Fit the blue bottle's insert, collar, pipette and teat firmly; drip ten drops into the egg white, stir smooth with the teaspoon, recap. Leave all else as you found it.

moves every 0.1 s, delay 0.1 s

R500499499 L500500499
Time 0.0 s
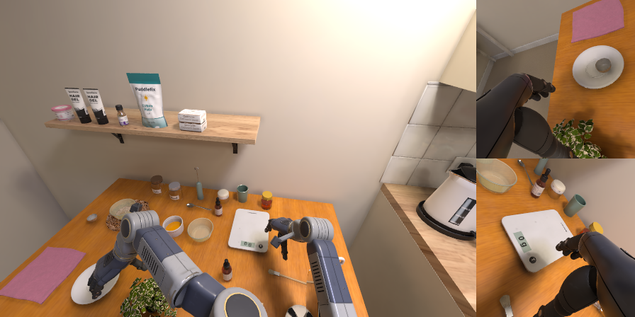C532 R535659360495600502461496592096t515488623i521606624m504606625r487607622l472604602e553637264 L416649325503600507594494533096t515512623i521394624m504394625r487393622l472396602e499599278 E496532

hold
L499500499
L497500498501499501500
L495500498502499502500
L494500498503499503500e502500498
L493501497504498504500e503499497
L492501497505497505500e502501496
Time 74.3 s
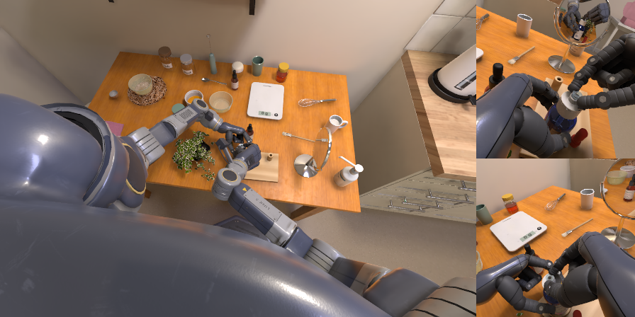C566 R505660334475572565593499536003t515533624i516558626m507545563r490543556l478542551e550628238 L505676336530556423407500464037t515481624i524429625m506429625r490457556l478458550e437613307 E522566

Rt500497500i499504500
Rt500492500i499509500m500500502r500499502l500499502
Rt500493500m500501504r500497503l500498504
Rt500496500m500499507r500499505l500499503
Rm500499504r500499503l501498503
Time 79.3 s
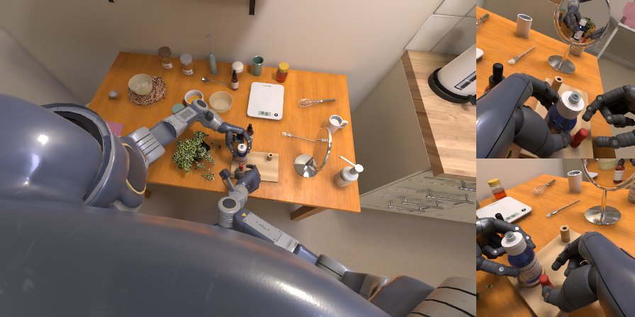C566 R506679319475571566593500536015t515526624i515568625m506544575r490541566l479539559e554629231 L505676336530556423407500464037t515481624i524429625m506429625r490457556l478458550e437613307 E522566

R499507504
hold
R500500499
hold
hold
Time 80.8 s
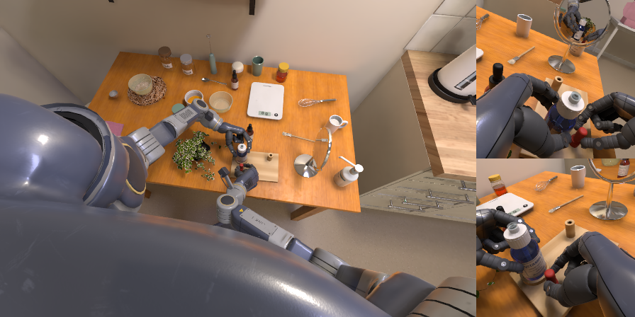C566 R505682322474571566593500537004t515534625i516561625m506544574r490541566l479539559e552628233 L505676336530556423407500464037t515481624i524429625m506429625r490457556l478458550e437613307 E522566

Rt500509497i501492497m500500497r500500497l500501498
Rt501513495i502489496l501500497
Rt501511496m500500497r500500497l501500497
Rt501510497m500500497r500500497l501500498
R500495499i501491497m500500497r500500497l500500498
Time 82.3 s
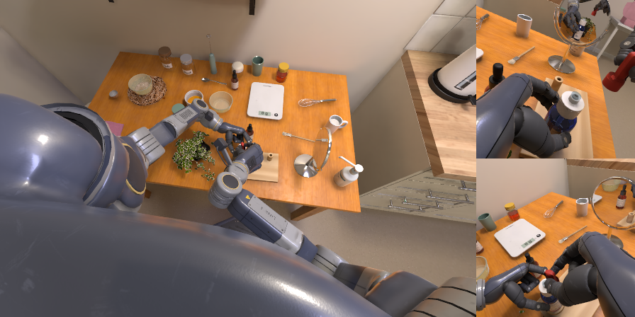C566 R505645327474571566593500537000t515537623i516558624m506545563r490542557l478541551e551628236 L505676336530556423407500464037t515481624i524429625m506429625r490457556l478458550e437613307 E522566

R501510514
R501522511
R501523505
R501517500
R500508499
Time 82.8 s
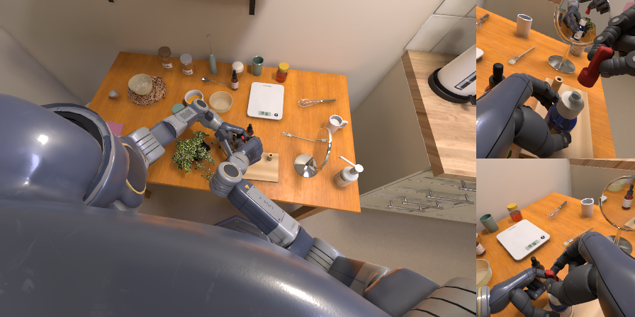C566 R505649334474571566593500536000t515537623i516558624m506545563r490543556l478542551e550628239 L505676336530556423407500464037t515481624i524429625m506429625r490457556l478458550e437613307 E522566

hold
hold
hold
R499502498
R498505498
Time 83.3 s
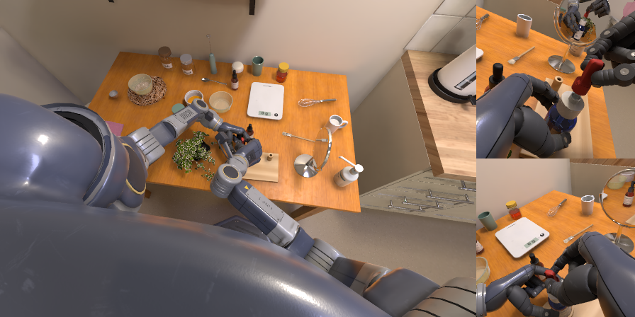C566 R505652334474571566593500536000t515537623i516558624m506545563r490543556l478542551e550628239 L505676336530556423407500464037t515481624i524429625m506429625r490457556l478458550e437613307 E522566

R499507499
R500508499
Lt502462487
hold
hold
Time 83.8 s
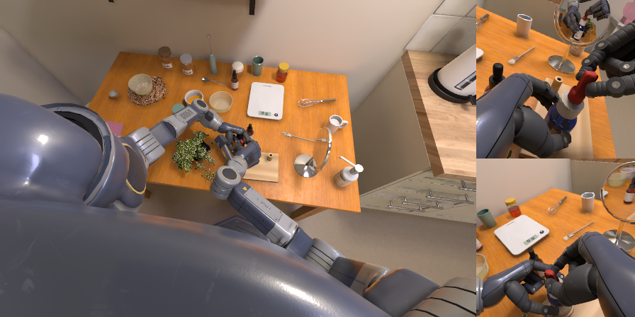C566 R504655334474571566593500537000t515537623i516558624m506545563r490543556l478542551e550628238 L505676336530556423407500464037t515481624i524429625m506429625r490457556l478458550e437613307 E522566

Rt501505499i501495499
R501500499t499500500i500499500
Rt500498500i500501500
Rt500498500i500502500
Rt501498499i500503499
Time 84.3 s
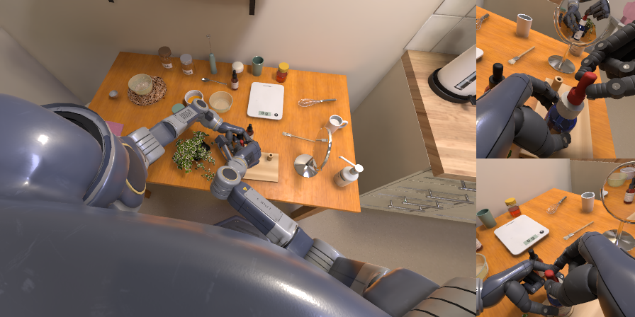C566 R505655334474571566593500537003t515534624i516560625m506545563r490543556l478542551e550628238 L505676336530556423407500464037t515481624i524429625m506429625r490457556l478458550e437613307 E522566

Rt501493500i500506500m500500502r500499502l500499501
Rt500491500i499508500m500497504r500497503l500499503
Rt500493501i499506501m500499507r500498506
Ri499502500m500500506r500499504l501498506
Rm500501505r500500503l501500503
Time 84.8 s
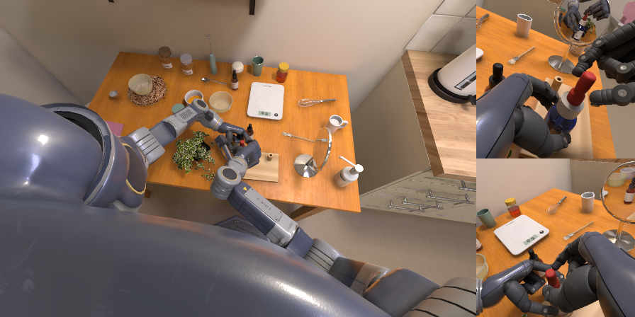C566 R505655334474571566593500537016t515525624i515569625m506543568r490540560l478540554e550628238 L505676336530556423407500464037t515481624i524429625m506429625r490457556l478458550e437613307 E522566

R500495499i500499500m500500505r500500502l500500503
R500488499m500500503r500500502l500500502
R499483498m500500502r500500502l500500502
R498483497m500501501r500500502
R494487496r500500502l501500501
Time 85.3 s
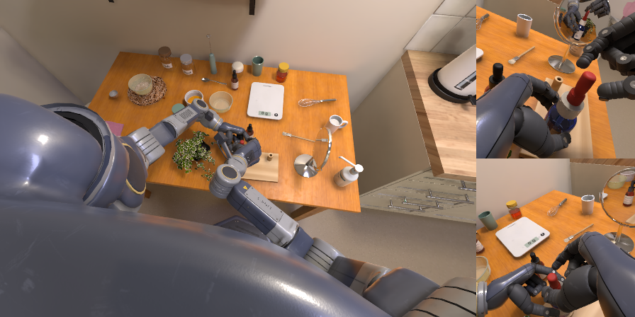C566 R504651334474571566593500536016t515525625i515569625m506543573r490540564l478540558e550628239 L505676336530556423407500464037t515481624i524429625m506429625r490457556l478458550e437613307 E522566

R489494493
R489499493m500500501
hold
R499501498
R501504499
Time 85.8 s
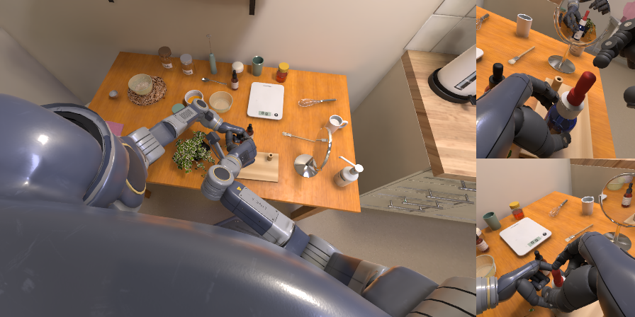C566 R500648332474571566593500536016t515525625i515569625m506543574r490540566l479540559e548627241 L505676336530556423407500464037t515481624i524429625m506429625r490457556l478458550e437613307 E522566

R501507499
R501508499
R500508499
R500510498
R500509498
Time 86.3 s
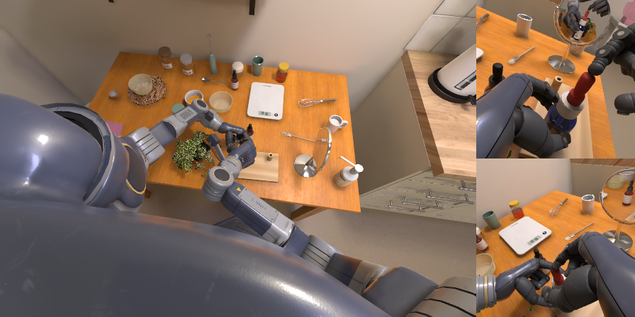C566 R500650332474570567593499536015t515525625i516567625m506543574r490540566l479540559e548627241 L505676337530556423407500464037t514481624i524429625m506429625r490457556l478458550e437613307 E522566

R500509498
R500505499i498502501 Lt504462487
R500497499i497502501
R500490499i497502501
R501483499
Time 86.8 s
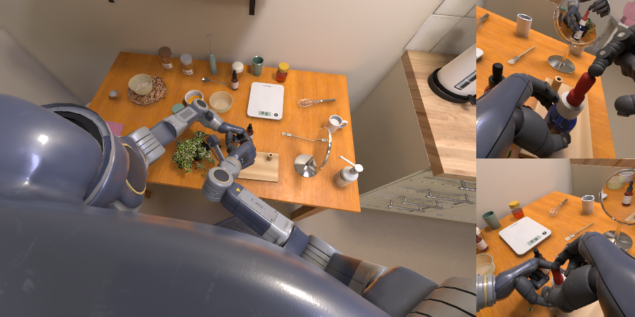C566 R500650332475570566593499536016t515525625i515568626m506543574r490540566l479540559e548627241 L505676337530556423407500464037t515481624i524429625m506429625r490457556l478458550e437613307 E522566

R501485498i500499500
R501493498i501499499
hold
hold
R500499499
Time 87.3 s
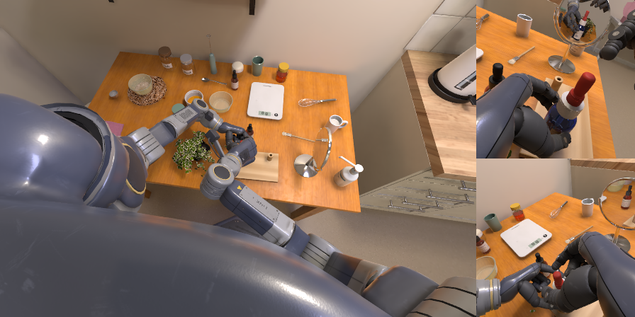C566 R500645332474571566593500537016t515525625i515568625m506543574r490540566l479540559e548627241 L505676336530556423407500464037t515481624i524429625m506429625r490457556l478458550e437613307 E522566

R500499499t500499500i500502501
Rt499492501i500511502m499501511
Rt499478502i502520502m498513534
Rt500469499i505528499m499542547
Rt501471497i504524497m500555538
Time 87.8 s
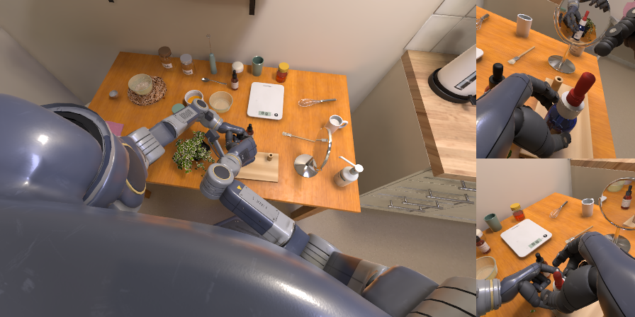C566 R500645332474571566593500537030t514516626i516580627m506544588r490540566l479540559e548627241 L505676336530556423407500464037t515481624i524429625m506429625r490457556l478458550e437613307 E522566

Ri506517497m502549516
Rm502527502
Rm501511499
hold
R501495498499499500500t500508501i501488501m500490500
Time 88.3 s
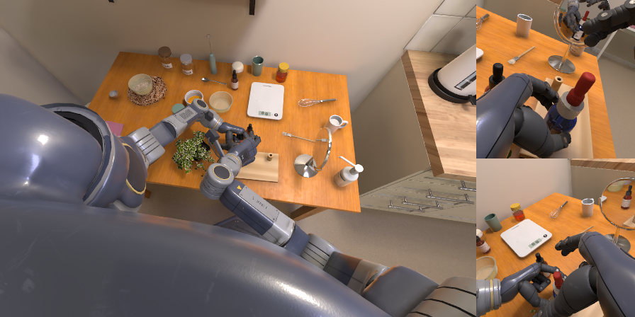C566 R500645332474571566593500537096t515488623i523606624m506605625r490540566l479540559e548627241 L505676336530556423407500464037t515481624i524429625m506429625r490457556l478458550e437613307 E522566

R501487496498498499500t500512501i500485501m500488500
R501475494496497497500t500514501i500487500m500488500
R500462492493496495500t500513500i500489500m500488500
R500452491491495494500t500513500i500488500m500488500
R501447490490494493500t500513500i500487500m500488500
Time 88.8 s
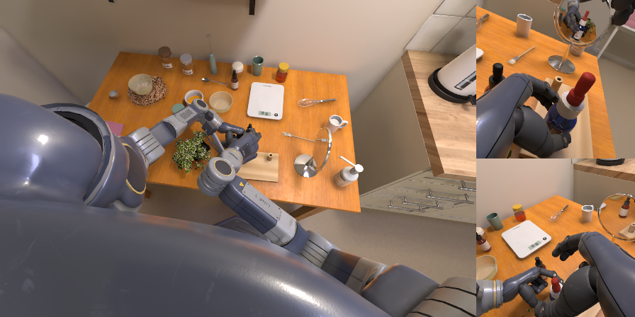C566 R500634329475576560591498541072t515503624i523589625m506591625r490540566l479540559e546626244 L505676336530556423407500464037t515481624i524429625m506429625r490457556l478458550e437613307 E522566

R501448490489493492500t500501500i501500500m500496500
R502452491488492492500t500505500i500499500m500498500
R502466495488492492500t500501500i500497500m500497500e476485520
R502485499488492491500t500504500i500495500m500495500e476490506
R503507503487492491500t500504500i500496500m500495500e485496499
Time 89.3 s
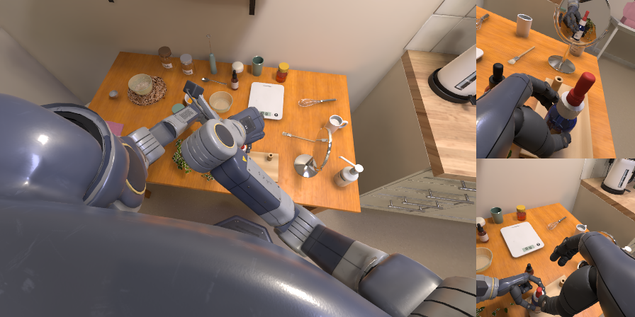C566 R501610324480590539584496554052t515513624i524579625m506581625r490540566l479540559e535619258 L505676336530556423407500464037t515481624i524429625m506429625r490457556l478458550e437613307 E522566

R504528509488492491500t500505500m500499500e499501497
R504542512489492492500t500502500m500499500
R505549513490493493500t500503500i500498500m500498500
R504553514491494494500t499500500i500500499m500499500
R503554514492494494500i500501500
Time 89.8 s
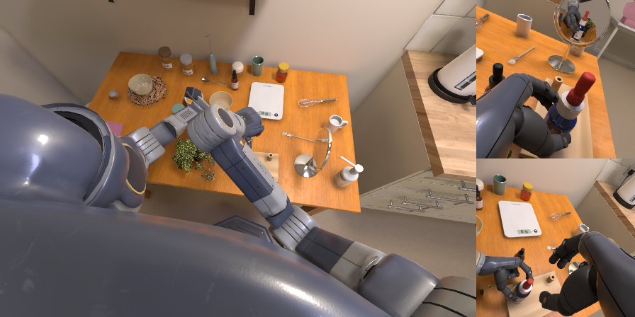C566 R503626329491599514574497567043t515518624i524575625m506576625r490540566l479540559e534619256 L505676336530556423407500464037t515481624i524429625m506429625r490457556l478458550e437613307 E522566

R503553512493495495500i500501500
R503550509494496496500
R502544506496497497500
R501535502
R501527500
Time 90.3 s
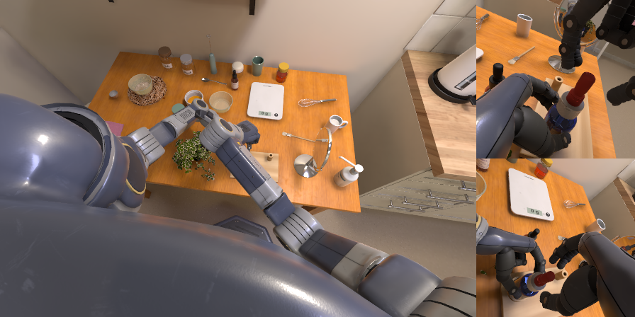C566 R505655335500600500568500573043t515518624i524576625m506576625r490540566l479540559e536620256 L505676336530556423407500464037t515481624i524429625m506429625r490457556l478458550e437613307 E522566

R501521499
R501514499
hold
R500500499
hold
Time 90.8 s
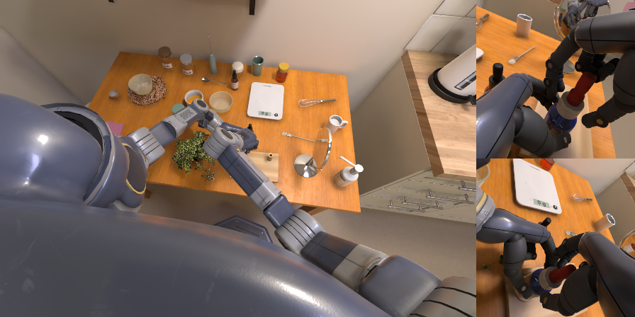C566 R505665335500600500568500573043t515518624i524576625m506576625r490540566l479540559e537621254 L505676336530556423407500464037t515481624i524429625m506429625r490457556l478458550e437613307 E522566

hold
Rt500505500i500495500m500495500 Lt505458484i498521493m499520492
Lt505457483i497522493m499521492
Rt500505500i500495500m500495500 Lt505456483
Rt500505500i500495500m500495500
Rt500504500i500495500m500495500
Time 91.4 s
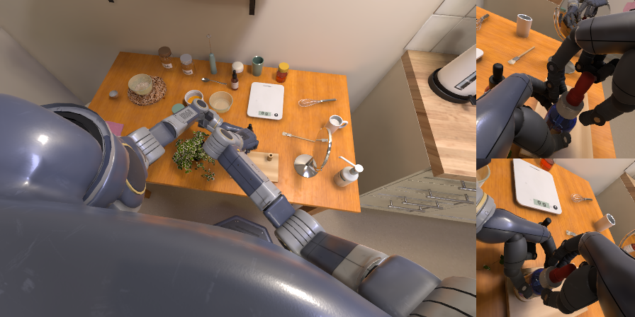C566 R505665335500600500568500573032t515523624i524570625m506570625r490540566l479540559e537621254 L505676336530556423407500464037t515481624i523429625m505429625r490457556l478458550e437613307 E522566

Rt500504500i500495500m500495500
Rt501500500i500499500m500495500
Rt501515496i499493498m500494497r500500499l500500499
Rt503531489i498486496m499487494r500500497l500500497
Rt503534487i498484495m499486493
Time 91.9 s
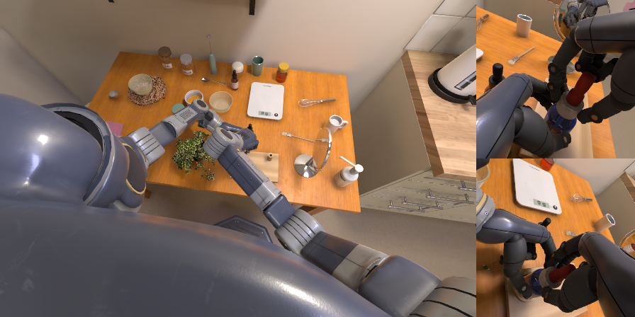C566 R505665335500600500568500573025t515526624i524566625m506566625r490540565l479540559e537621254 L505676336530556423407500464037t515481624i523429625m505429625r490457556l478458550e437613307 E522566

Rt503530489i498486495m499487494r500500497
Rt503530489i498484495m500485494r500500497l501501498
R501499499500494500500t503531488l501501498
R501499499500484500500r500500497l500501498
R500499499500472500500
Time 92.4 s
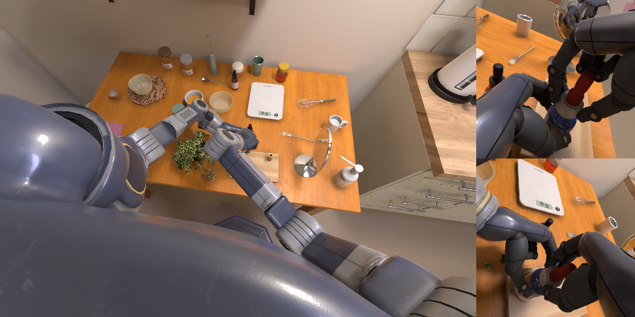C566 R505665335500600500562500578023t516527624i525566625m506565625r490540561l479540555e538622254 L505676336530556423407500464037t515481624i523429625m505429625r490457556l478458550e437613307 E522566

R500499499500462500500t501535485i497482494m500484493r500501497l500500498
R499499499500456501500t500538482i496479492m500483492
R498499499500454501500t497540481i496477491m500483492l500501498
R498499498500454500500t493539481r500501499l500501498
R498499498500454500500m500484492 Lt503455482i499520494m500518493
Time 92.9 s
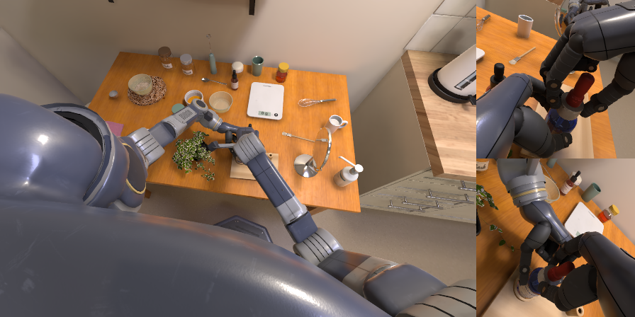C566 R504665335500600499492501600022t521528624i522567625m506564625r490541557l478541552e548626245 L504676337531556423407501463037t516482625i522431625m505430625r490457556l478458550e437613307 E522566

R499499498500454500500t497539481m500482491r499501499
R500499498500454501500
R500499498500454501500
R500499499500454500500i498479493m499480491r500501499
R500499499499454500500
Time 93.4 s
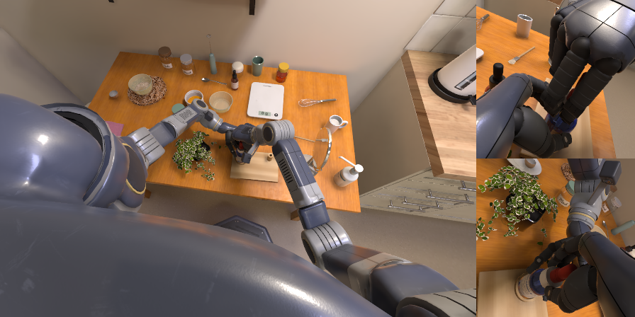C566 R504665335501600499418501558023t511528624i523566625m507566625r490542556l478542551e553625249 L504676336530556423407500464037t515482625i524430625m505430625r490457556l478458550e437613307 E522566

R500499498499454501500
R500499498500459501500t507540482r500501500
R500499498500467500500
R500499498500479500500
R500499498500491500500t508537483i496482493m499481491 Lt502455482
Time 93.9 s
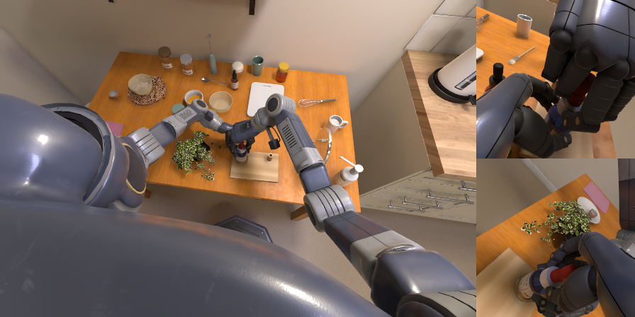C566 R504665335501600499401501488022t511528624i525564625m506566625r490543556l478542551e554615269 L504676336530556423407500464037t515482625i524431625m505430625r490457556l478458550e437613307 E522566

Rt507530489i497486495m500485494r500500499
Rt507529489i497487495m500486494
hold
Rt503516496i498493498m500493497 Lt503458485i498519494m500517494
Rt499500500i500499500m499500500r500500501 Lt502461486i498518495m500516495
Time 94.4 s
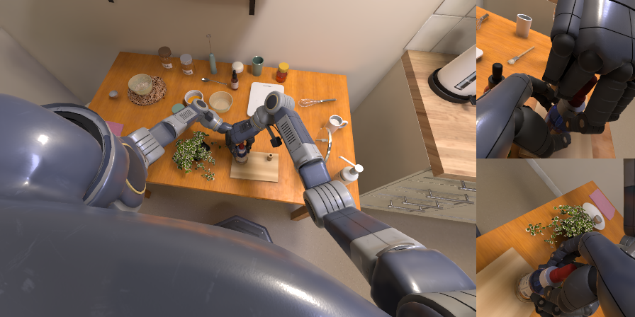C566 R504665335501600499401501483023t513527624i525565625m506566625r490543555l478542551e553614271 L504676336530556423407500464037t514482624i524430625m505430625r490457556l478458550e437613307 E522566

Rt499499500i500501500m499501500 Lt502462487i498517495m500515495
Rt499498499i500503500m499503500 Lt502464488i498516495m500515495
Rt499498499i500504500m500504500
Rt501493499i500508500m500508500r500499502l500499501 Lt502465489i498516496m500514495
Rt502492500m501507500l501497503
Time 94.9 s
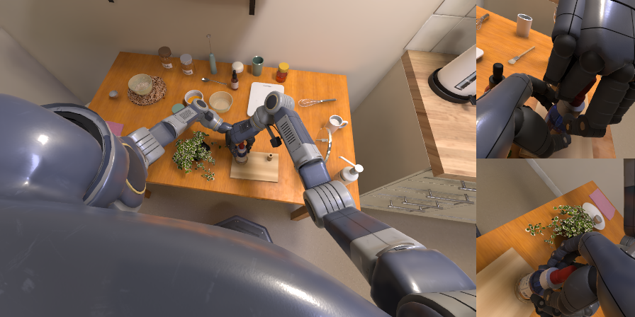C566 R504665335501600499401501484032t512523624i525569625m505570625r490543556l478542551e553614271 L504676336530556423407500464037t515482624i524430625m506429625r490457556l478458550e437613307 E522566

Rt503495501i499505500r500498506l500498505 Lt501466489
Rt502499501r500500504l500499503
Rr500499503l500500502 Lt501467490
R501499499500506500500t501502500r500500502l501500502
R500499499500516500500
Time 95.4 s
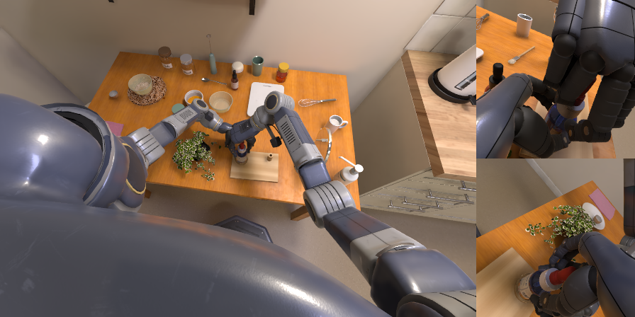C566 R504665335501600499401501485043t514517624i524575625m506576625r490541562l478539556e553614271 L505676336530556423407500464037t515481624i524429626m506429625r490457556l478458550e437613307 E522566

R500500499501527500500r500500502
R501500499501537500500r500500502l500500502
R501499499500543500500
R501499499500545500500r500500502l500500502
R501500499501546500500r500499501
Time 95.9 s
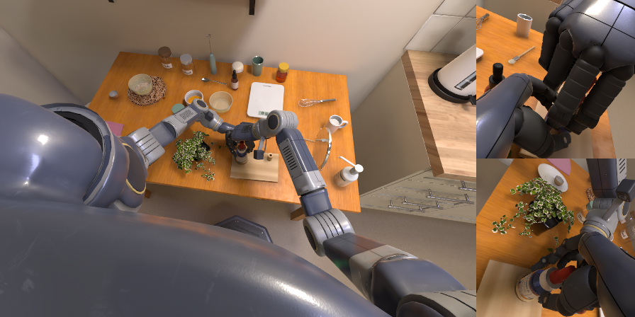C566 R504665335501600499412501547042t515518624i524575625m506576625r490541565l479539559e554622256 L504676336530556423407500464037t514481624i524429626m506429625r490457556l478458550e437613307 E522566

R500500499501546500500
R500499499501545500500
R500499500500545500500
R501500499500545499500
R501500499500545499500
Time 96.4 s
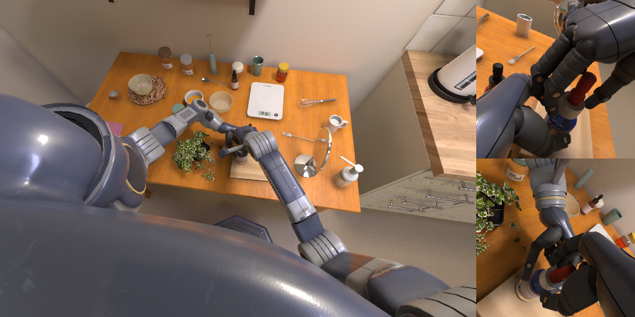C566 R504665335499600499479501598042t515518624i524575625m506576625r490540566l479539559e551627244 L504676336530556423407500464037t514481624i524430626m506429625r490457556l478458550e437613307 E522566

R500500499501546499500 Lt503467490
R501500499500546499500
R501499499500541499500
R500499499500532499500
R500499498500521499500
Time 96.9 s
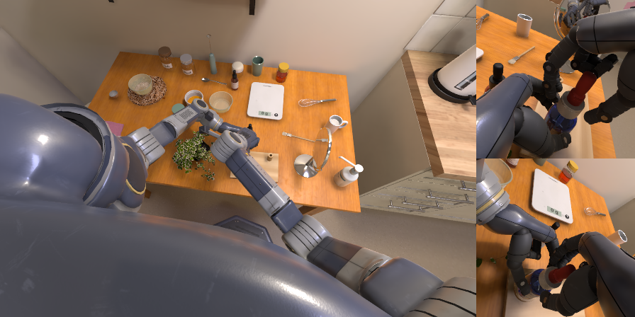C566 R505665335499600500557500582042t515518624i524575625m506576625r490540566l479539559e542623251 L505676336530556423407500464037t515481624i524429626m506429625r490457556l478458550e437613307 E522566

R501499498500509500500
hold
hold
hold
Rt500505500i500496500m500495500
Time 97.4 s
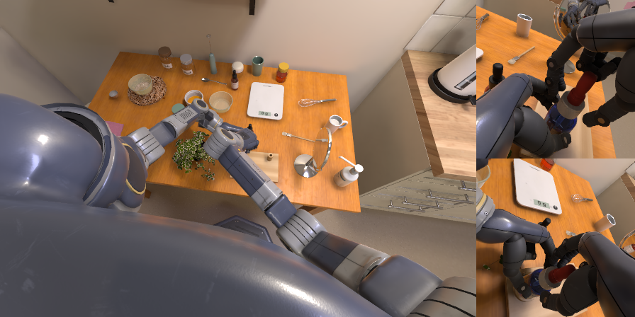C566 R505665335500600500567500574042t515518624i524575625m506576625r490540566l479539559e538621255 L505676336530556423407500464037t515481624i524429626m506429625r490457556l478458550e437613307 E522566

hold
Ri500496500
Rt500504500i500496500m500495500
Rt500504500i500496500
Rt500504500i500496500m500495500
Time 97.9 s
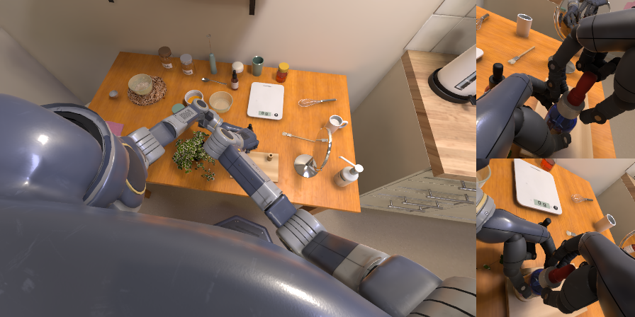C566 R505665335500600500567500574029t515524624i524569625m506568625r490540566l479539559e538621255 L505676336530556423407500464037t515481624i524429626m506429625r490457556l478458550e437613307 E522566

Rt500499500i500496500m500495500
Ri500498500m500495500
Rt500506499m500499499
Rt501514497i499497499m500498498r500500498l500500498
Rr500500497l501500497
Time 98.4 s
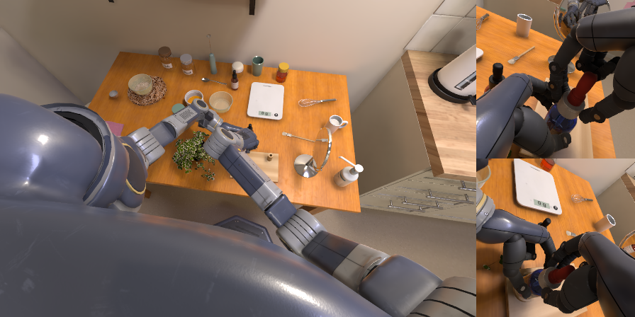C566 R505665335500600500567500574027t515524624i524567625m506566625r490540566l479539559e538621255 L505676336530556423407500464037t515481624i524429626m506429625r490457556l478458550e437613307 E522566

Ri499496499m500496499
R500499499500495500500i500494499m500494499r500500497l501501497
R500499499500485500500m500494498r500500497
R501500499500473500500t500511498m500494498l500500498
R501500499500462500500t500512497i499494498r500500497l500500498
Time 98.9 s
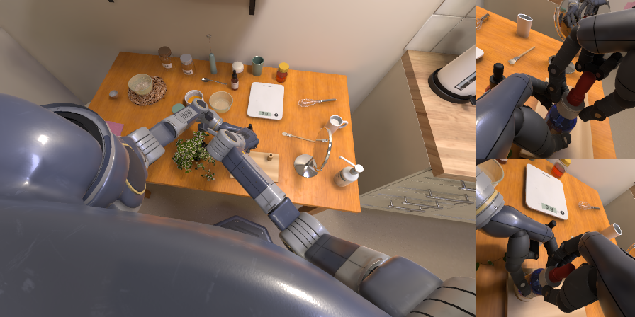C566 R505665335500600500554500584025t516526624i524567625m506566625r490540561l479540555e540622253 L505676336530556423407500464037t515481624i524430626m506429625r490457556l478458550e437613307 E522566

R500500499500456500500t500513497m500494498l500500498
R500500499500455500500t501515496i499493498r500501497l500501498
R500500499500455500500t501516496m500493498l500501498
R499499499500454500500
R499499498500454501500r499501499l500501499
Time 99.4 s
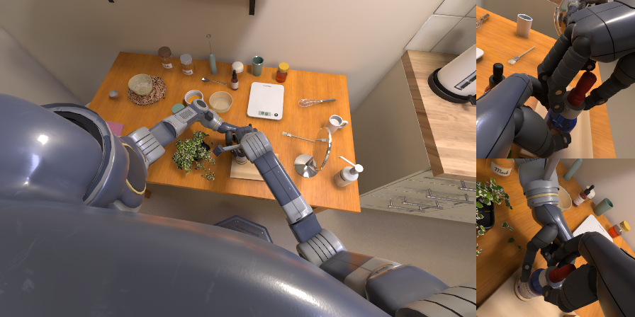C566 R504664335501600499466501594025t515526624i524566625m506566625r491541557l479541552e551627244 L504676336530556423407500464037t515481624i524430626m506429625r490457556l478458550e437613307 E522566

R500500498500454501500
R500500498500454500500e502493523
R499500498500454500500m500493497r500501499
R499500498499454501500
R500499498499455501500 Lt504467490i497516495m500514496
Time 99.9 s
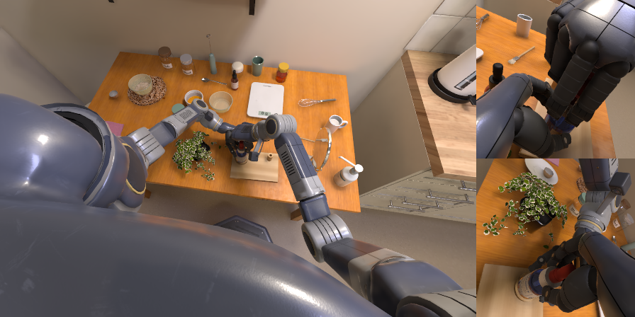C566 R504664335501600499409501542024t515526624i524566625m506565625r490542556l478542551e553624253 L504676336530556423407500464037t515482624i524430626m506429625r490457556l478458550e437613307 E522566

R500499498500459501500
R500499498500467501500
R499499498500479500500
R499499498500491500500
hold
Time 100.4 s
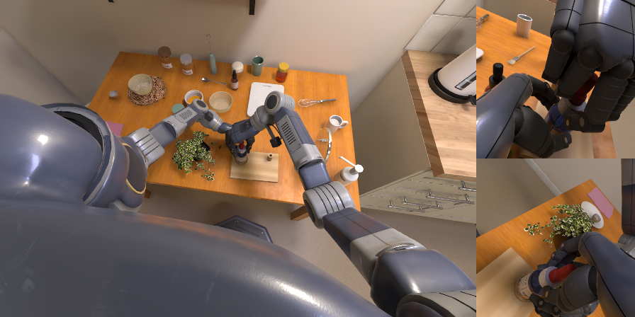C566 R504664335501600499401501484025t515526624i524566625m506565625r490542556l478542551e553614270 L504676336530556423407500464038t515482624i523430625m507429625r490457556l478458550e437613306 E522566

hold
hold
Rt501508498i499497499m500497499
Rt500501500i500499500m500499500
Rt500499500i500502500m500502500
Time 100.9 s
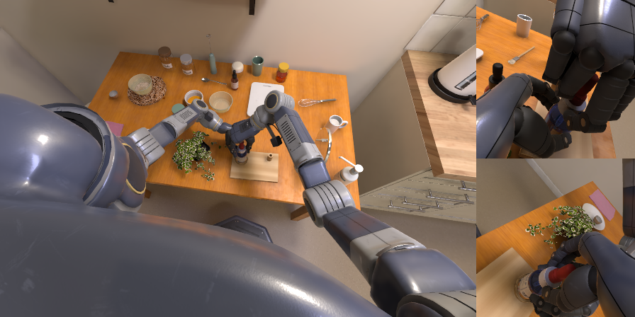C566 R504664335501600499401501483025t515525624i524566625m506565625r490542556l478542551e553614271 L504676336530556423407500464038t515482624i523430625m507429625r490457556l478458550e437613306 E522566

Rt500498500i500503500m500503500
Rt500497500i500505500m500505500
Rt500494500i500507500m500508500r500499502l500499501
Rr500497503l500498504
Ri500504500r500499506l500499503
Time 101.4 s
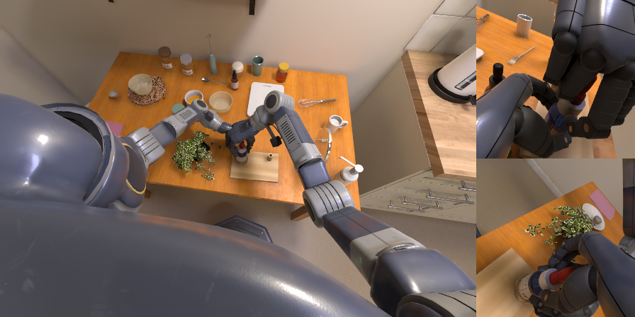C566 R504664335501600499401501483038t515519625i524572625m506572625r490541557l478541552e553614271 L505676336530556423407500464038t515482624i523430625m507429625r490457556l478458550e437613307 E522566

Rt500500499l501499505
Rm500501500r500500503
R501499498500506500500t500501500r500500502l501499504
R501500499500516500500r500500502l500500502
R501500499501527500500r500500502l500500502
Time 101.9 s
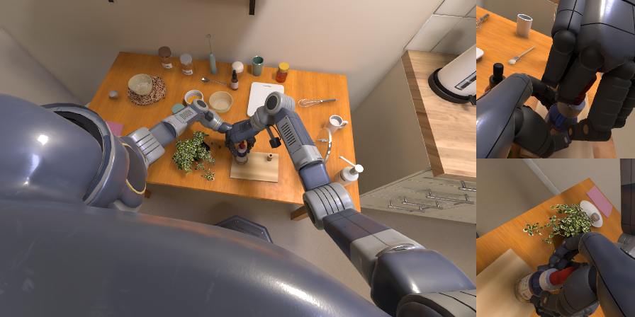C566 R504664335501600499400501491042t515518624i524575625m506575625r490540563l479539558e553614270 L505676336530556423407500464038t515482624i523429625m507429625r490457556l478458550e437613307 E522566

R500499499501538500500r500500502
R500499499501544500500r500500502
R501499499500545500500
R501499499500545500500
R500500499501545500500
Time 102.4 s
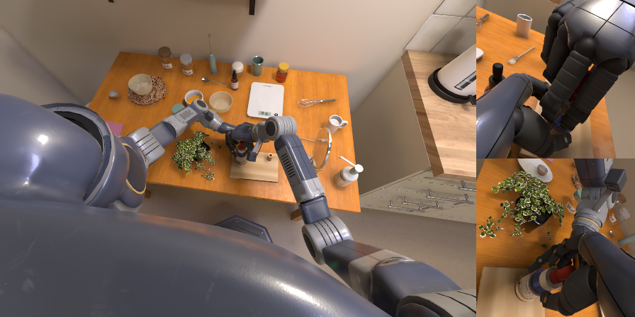C566 R504664335500600499422501562042t515518624i524575625m506575625r490540566l479539560e553624252 L504676336530556423407500464038t515482624i523429625m507429625r490457556l478458550e437613307 E522566

R500500499501545499500
R500499499500545499500
R501499499500545500500
R501500499501545500500
R501500499501546499500
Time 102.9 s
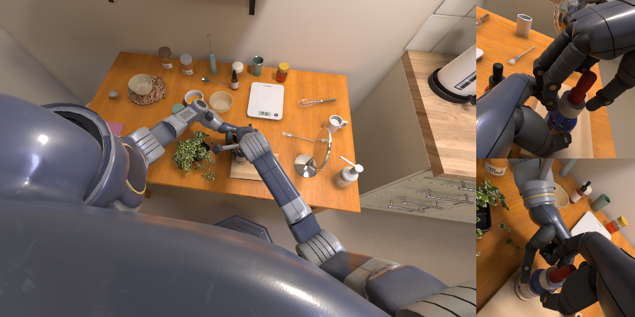C566 R505664335499600499505501600042t515518624i524575625m506575625r490540566l479539560e548626245 L505676336530556423407500464038t515482624i523429625m507429625r490457556l478458550e437613307 E522566

R500500499500546499500
R500499499500541499500
R500499499500532499500
R501499498500521499500
hold
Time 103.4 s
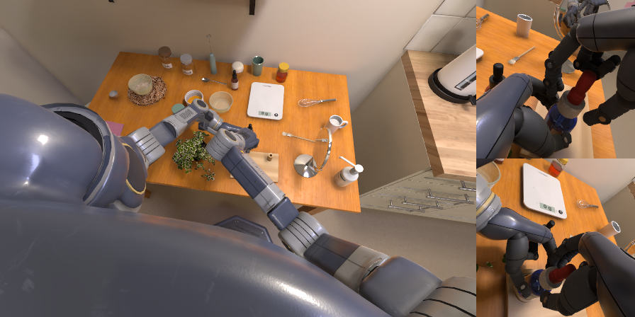C566 R505664335500600501564500577042t515518624i524575625m506575625r490540566l479539560e540622253 L505676336530556423407500464038t515482624i523429625m507429625r490457556l478458550e437613307 E522566

R501499499499502500500
hold
R500500499500500500500
hold
hold
